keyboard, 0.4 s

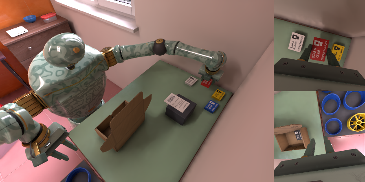R -269 503 163, 31 95 -4, -63 17 -76, 29. L 389 617 598, 21 94 25, 76 0 -65, 49. Base. Camera 686, -4 75 66, 100 6 0

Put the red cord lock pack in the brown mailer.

L> a77 r40 s10 e10 x3
